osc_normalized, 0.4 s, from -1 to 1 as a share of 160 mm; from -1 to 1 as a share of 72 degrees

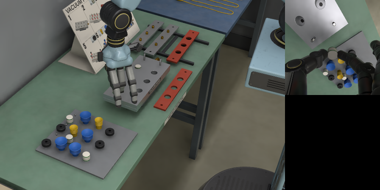R 616 249 135, -3 3 -100, -72 70 4, 19, tips 0 -22 175, 30 94 176, 0 20 177, -30 95 176. Base. Camera 105 1472 1144, 25 -75 -62, -93 -35 5

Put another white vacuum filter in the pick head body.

[0.102, -0.577, -0.054, -0.005, 0.002, -0.019, 0.94, 0.000, 0.000, 0.000, 0.000, 0.000, 0.000, 0.000, 0.000, 0.000, 0.000, 0.000, 0.000, 0.000, 0.000, 0.000]
